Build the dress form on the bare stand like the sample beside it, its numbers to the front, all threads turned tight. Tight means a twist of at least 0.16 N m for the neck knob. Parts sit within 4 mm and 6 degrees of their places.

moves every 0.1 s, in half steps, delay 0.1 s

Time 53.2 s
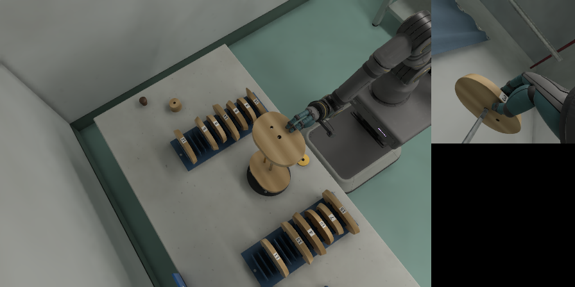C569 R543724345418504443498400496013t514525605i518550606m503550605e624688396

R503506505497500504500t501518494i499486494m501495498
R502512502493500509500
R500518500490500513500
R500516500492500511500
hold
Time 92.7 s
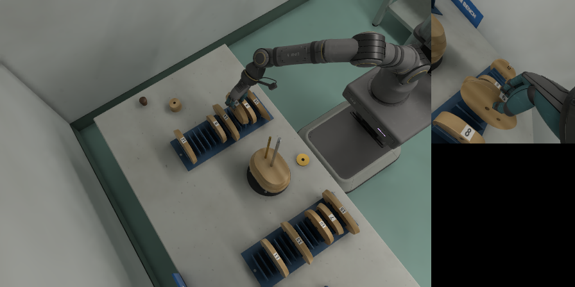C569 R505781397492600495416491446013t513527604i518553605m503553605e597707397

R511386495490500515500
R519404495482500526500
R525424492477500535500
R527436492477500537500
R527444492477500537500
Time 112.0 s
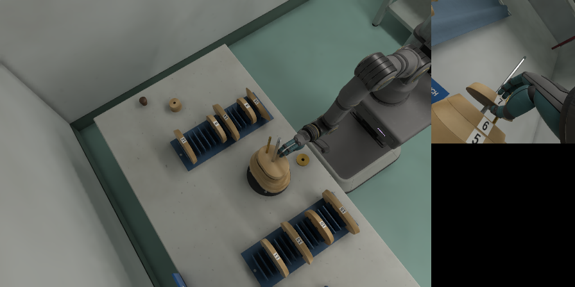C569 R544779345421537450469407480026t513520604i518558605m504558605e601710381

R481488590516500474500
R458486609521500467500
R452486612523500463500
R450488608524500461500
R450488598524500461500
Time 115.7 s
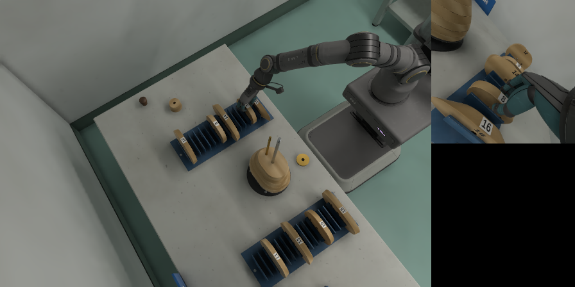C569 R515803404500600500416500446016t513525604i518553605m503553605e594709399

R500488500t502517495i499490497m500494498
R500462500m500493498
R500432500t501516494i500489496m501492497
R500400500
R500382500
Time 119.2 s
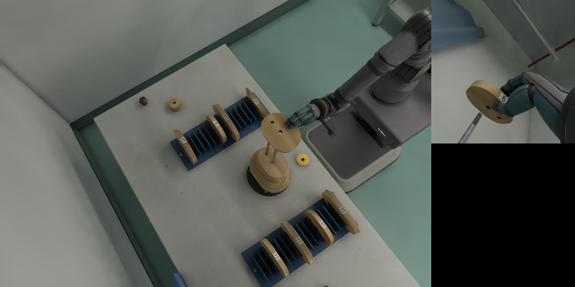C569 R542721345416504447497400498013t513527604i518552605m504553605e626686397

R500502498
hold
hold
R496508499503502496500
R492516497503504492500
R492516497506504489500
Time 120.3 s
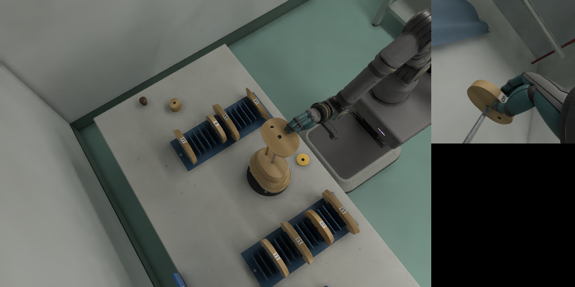C569 R542725344415511449491401494013t513527604i517552605m504552605e627686396

R502512502495500509500
R500518502492500513500
R498514500492500511500
hold
R500500500
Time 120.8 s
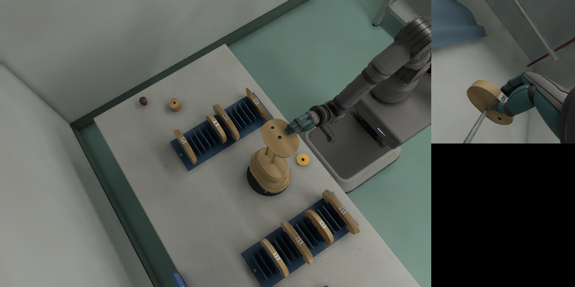C569 R542728344414503449497400499013t513527604i517552605m504552605e622689392

R500500502
hold
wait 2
R500516500504496501500
R500532502508494501500
R498552502508494503500
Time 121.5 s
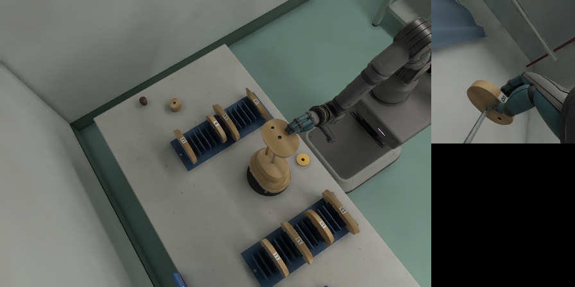C569 R542729344415503448497400498013t513527604i517552605m504552605e621690392

R498558502
R498552500500498502500
R498538500
R498524502
R500516502
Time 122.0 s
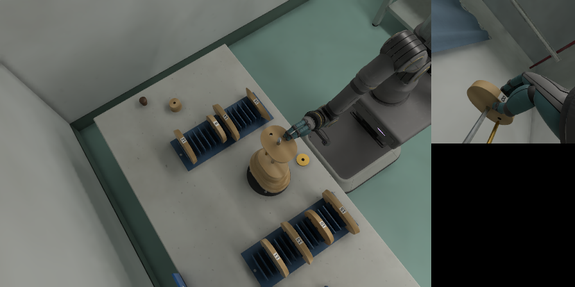C569 R542740344416503445499400495013t513527604i517552605m504552605e614696387

R500516502e494512485
R500516500e494514485
R500512500
hold
hold
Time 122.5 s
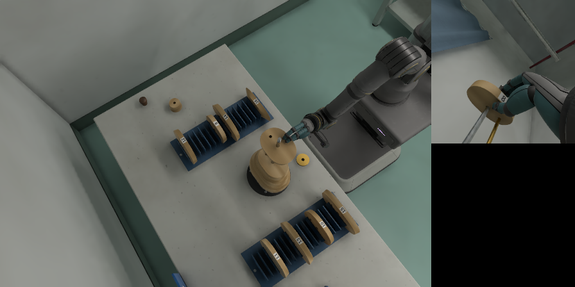C569 R542744344416503446499400495013t513527604i517552605m504552605e612698384

R498500502t500512496i500493498m500495498
R498502500t500504499i500498499m500498499
R498506500t500499500i500501500m500501500
R500512500t500499500i500501500
R498534500503500492500t500498500i500502500m500502500
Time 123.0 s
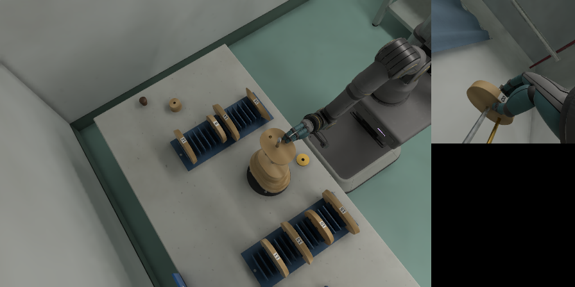C569 R542745344416503446499400496016t513525605i518553605m504553605e612699384

R498556500508502483500t500498500i500503500m500503500
R496580499514502476500t500496500i500504500m500504500
R496594499516502470500i500503500
R496600499517502468500t500498500i500501500
R498596500517502468500m500501500
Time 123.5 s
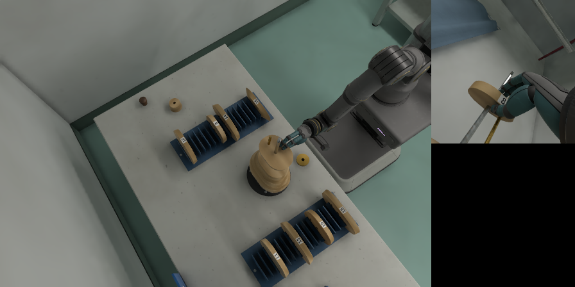C569 R542761344418521447484402487024t513521605i518557605m504557605e608703381

R507576505512500475500
R516552514509500481500
R519526535508500485500i500501500
R514508557510500485500
R492500584515500478500
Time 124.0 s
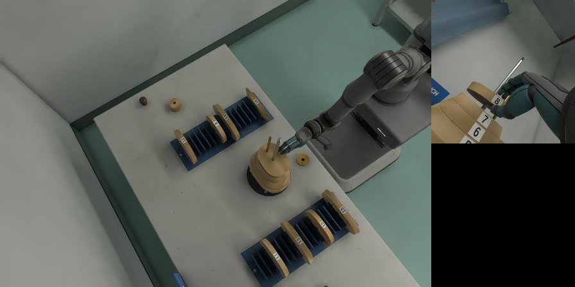C569 R544775348422539451467408479025t513520605i518557605m504558606e606706380

R469502603519500468500
R452502610521500463500
R446502608524500461500
R438502594526500461500
R430500579526500461500
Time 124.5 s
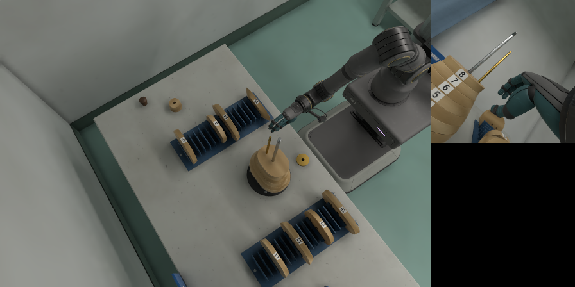C569 R537777370436565458446424465025t513521605i518558605m504558606e610696392

R420498563523500463500
R412496550523500463500
R408496539526502461500
R402496533526502461500
R401498528525502463500e456536494
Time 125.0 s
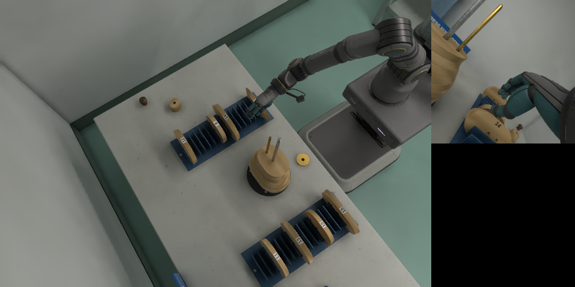C569 R518777384460587473426451453025t513521605i518558605m504558606e610694398

R399502526525500463500e441554488
R396514518525500463500e428578480
R396530507523502463500
R404552490521502469500
R416568478518500474500
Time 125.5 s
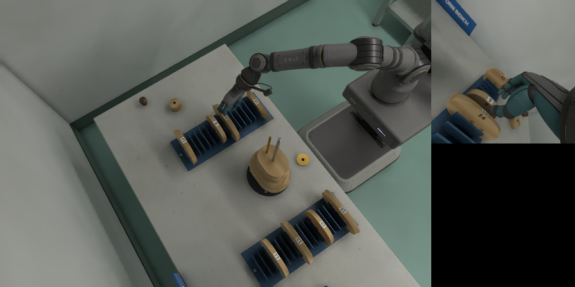C569 R495781389487599492417485447025t513521605i518558605m504558606e596709395

R437576473513500480500
R458576480508500485500
R480570487
R493562493
R499544496
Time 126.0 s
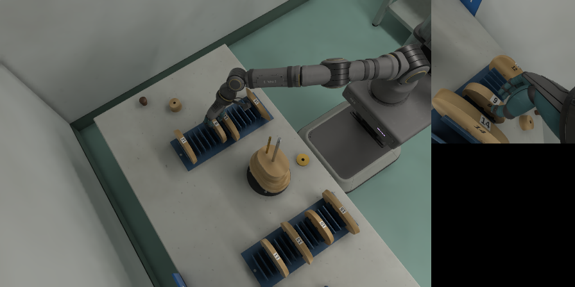C569 R484797385500600500416500446025t513521605i518558605m504558606e583738399

hold
R500506500
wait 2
R500500500t500504500i500497500m499496500
R502502498t500505500i500496500m499494500
Rt500505500i500496500
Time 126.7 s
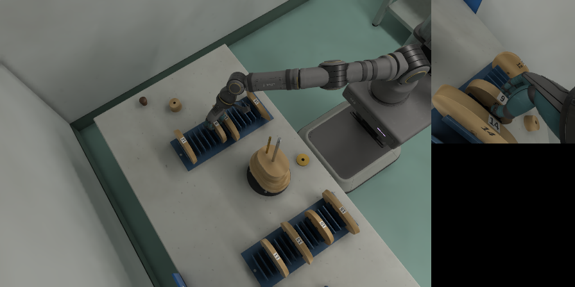C569 R484801385500600500416500446024t513521605i518558605m504557606e582741399

Rt500505500i500496500m500494500
R502500500t499500500i500496500m500499500
Ri500495500
Rt500504499i500499500m500497499
Rt501512497i500495498m501494498
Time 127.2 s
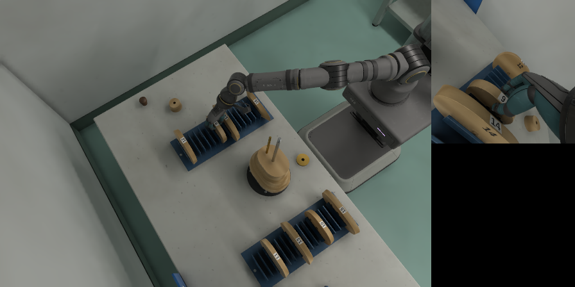C569 R485802384500600500416499446016t513524605i518553606m503553606e582741399

R500498502t502518494i499491496m501492497
R500490502t502519494i499489496m501491497
R500462500m500491496
R500430500
R500400500
R502382500
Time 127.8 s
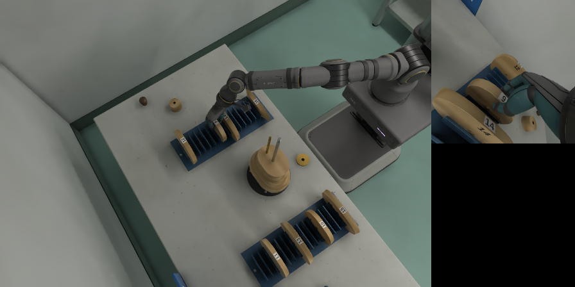C569 R485796385500600500416500446013t513527605i517552605m503552606e583738398

R502372500
R504374501498500502500
R512394502494500511500
R522416503489500519500
R532434503484500526500
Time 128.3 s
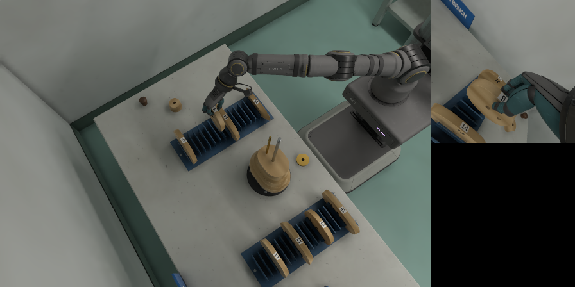C569 R485769385497600498416497446013t513527605i517552605m503552606e585728399

R538442503480500529500
R542448504477500533500
R544450504477500535500
R544452504479500535500e564424531
R544452504479500535500e560436535
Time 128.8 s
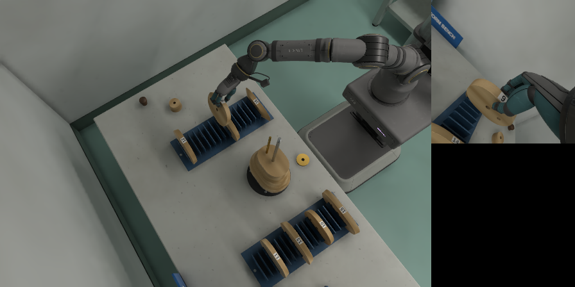C569 R493755385473595482420468449013t513527605i517552605m503552606e600704395

R544452504479500535500
R542452502477500535500
R542452500477500535500
R543452496477498537500
R546452492477498537500
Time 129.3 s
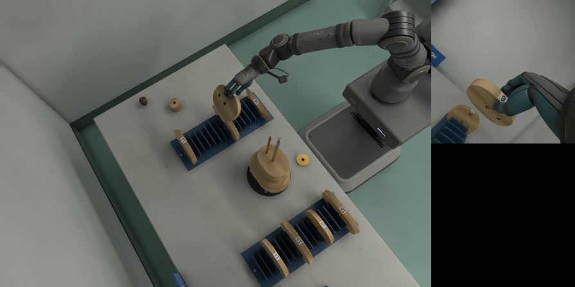C569 R502744385448579467433439458013t513527605i517552605m503552606e613692402

R546452486477500537500t500518493m501493497
R549452479477500537500
R551454471477500537500
R553454465477500537500
R557456458477500537500
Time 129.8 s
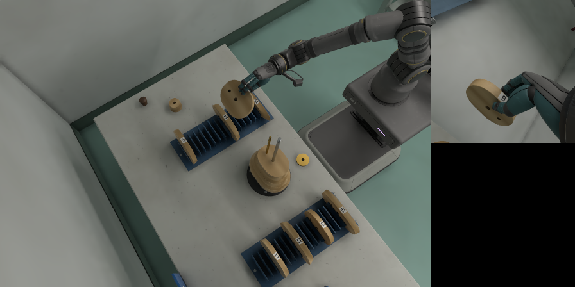C569 R513732381428553454455415472013t513527604i517552605m504552606e621687404

R560456448477500537500
R563456440477500537500
R566460433479500535500
R570468419479498531500
R570482407484498526500
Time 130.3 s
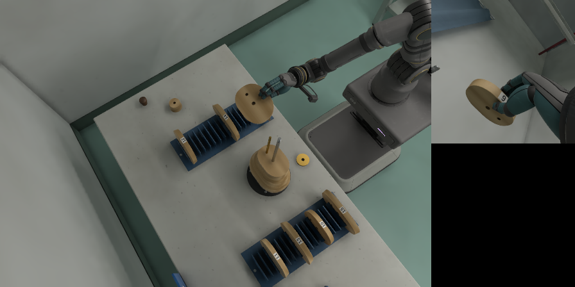C569 R526721368417521448482402489013t513527604i517552605m504552606e627685404

R565496398487498518500
R558508403492500511500
R543522423
R527526451499500504500
R511520477
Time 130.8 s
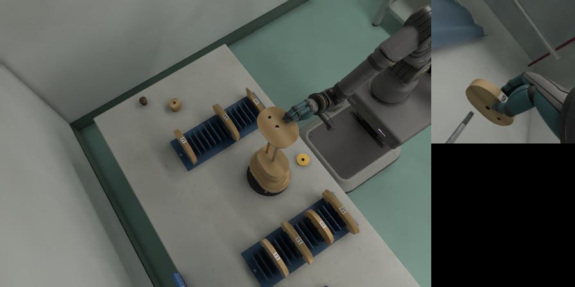C569 R541719347416505447496400498013t513527604i517552605m504552606e628686398

R503508492500498502500
hold
hold
hold
hold
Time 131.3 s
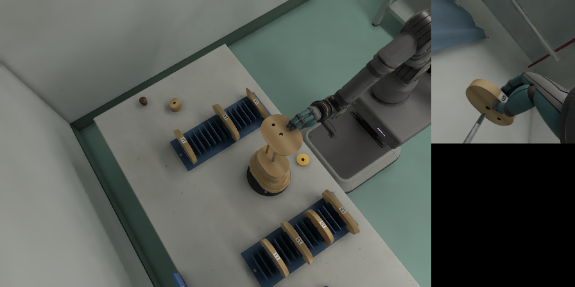C569 R543722344416504446497400498013t513527604i517552605m504552606e626687396

hold
hold
R498500502
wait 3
R496506497504500499500
R495514495508500497500
R492516497509500493500
R496510499507500493500
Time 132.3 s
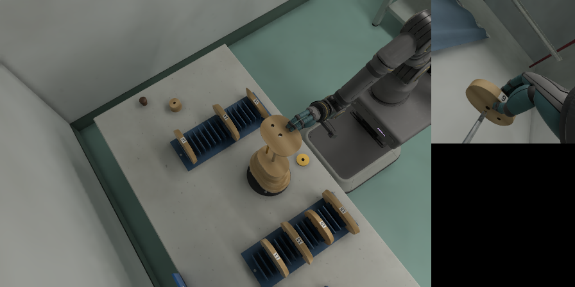C569 R542723344416506446496400495013t513527604i517552605m504552606e626687396

R500504502505500495500
R504504503t501517494i500489496
R504506503500500500500
R504508503497500504500
R502512502493500509500
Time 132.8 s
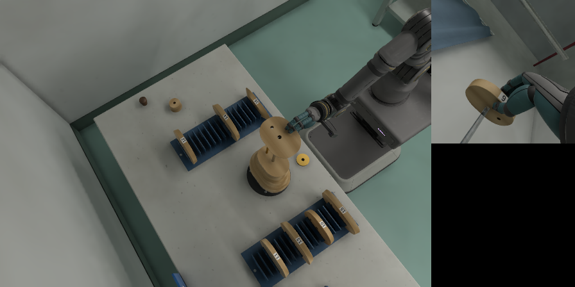C569 R542725344416510446493401492013t513527604i517552605m504552606e626687396

R500518502492500513500
R498516500492500511500
hold
hold
R500498502
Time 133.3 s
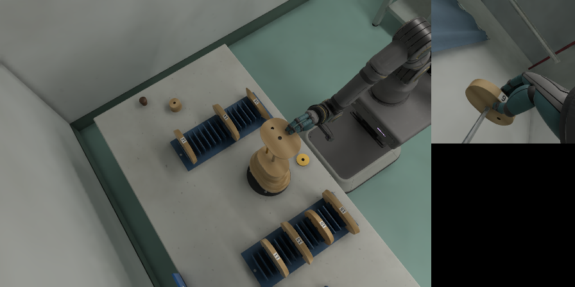C569 R542728344416502446500400496013t513527604i517552605m504552606e621690392

hold
R500502502
R500516502500500498500
R502532502501500496500
R500550502500500498500
R500558502498500502500
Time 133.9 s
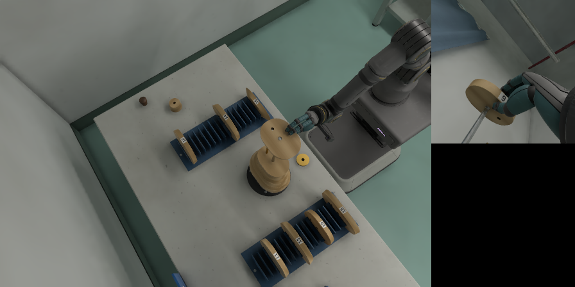C569 R543731344416503446499400496013t513527604i517552605m504552606e620691391

R500552502
R500538502
R500524500
R500516500
R500516500
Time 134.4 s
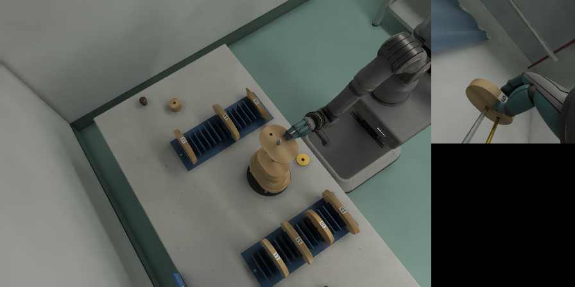C569 R543741345416501446500400497013t513527604i517552605m504552606e613697386

R500516502
R500514502
hold
hold
hold
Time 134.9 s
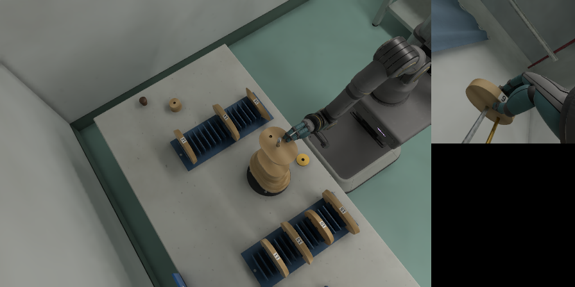C569 R543744345416502446500400497013t513527604i517552605m504552606e611699385

Rt501513496i500492497m500495498
R500500502t500504499i500497499m500498499
R500504500t500499500i500501500m500501500
R500512500500500498500t500499500i500502500m500501500
R500530500505500491500t500499500i500502500m500502500
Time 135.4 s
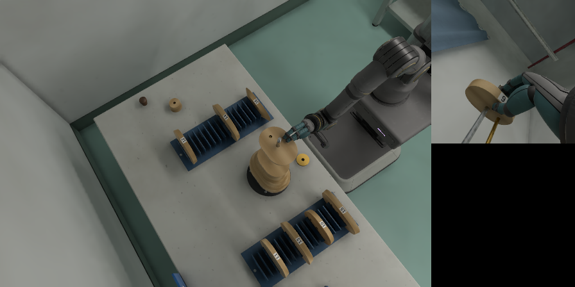C569 R543744345416502446500400497015t513525605i518552605m504553606e611699385

R498550500511500481500t500498500i500503500m500503500
R496572499516502472500t500496500i500504500m500505500
R496586499519502466500
R496592499519502464500
R498586500519500466500m500501499
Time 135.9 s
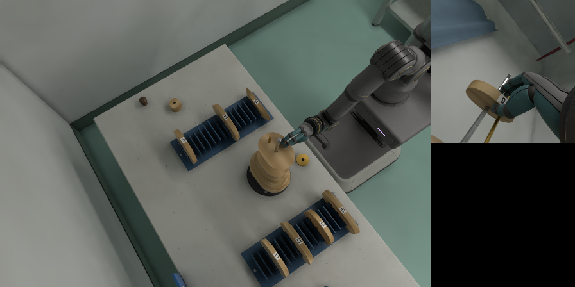C569 R542757344417519448485402489024t513521605i518557605m504558606e609701383

R509562507514500476500
R525534512508500485500
R546512501508500487500
R562506478510500483500
R572508448516500474500
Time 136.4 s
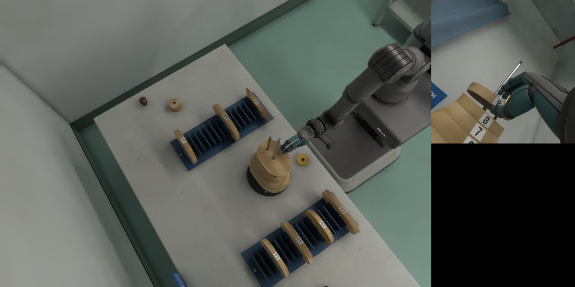C569 R546771345422539451467408479026t513520605i518558605m504558605e609702383

R575510426521500469500
R575510414523500465500
R571510413523500463500
R559508415523500463500
R546506418521500463500
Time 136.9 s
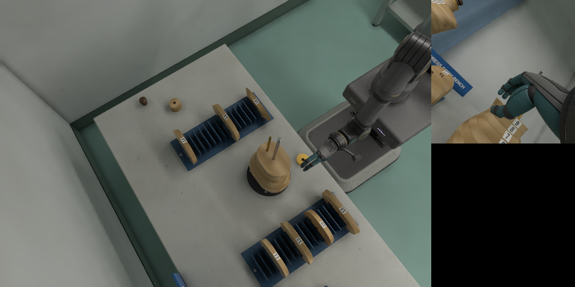C569 R563774330434563459447422466026t513520605i518558605m504558605e623692384

R536506418521500463500
R530504419523500463500
R523502422523500463500
R517500424523500463500
R513502423521500463500
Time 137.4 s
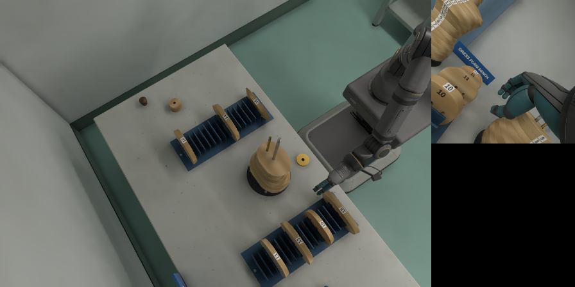C569 R573776311456585473428448455026t513520605i518558605m504558605e630689385

R511504423521498463500
R508514426521498463500
R504526432521498463500
R494552443521500463500
R486570456521500467500
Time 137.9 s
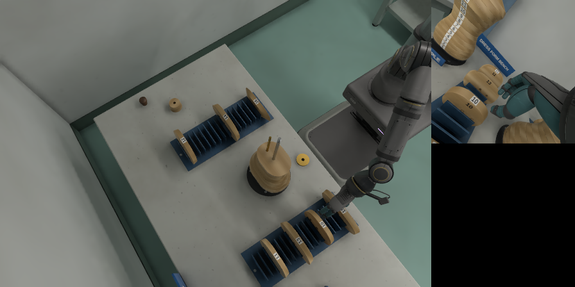C569 R576779294483598489417480448026t513520605i518558605m504558605e626695377

R486576472516500476500
R490568486508498487500
R496560497503500494500
R498550502
R500532500
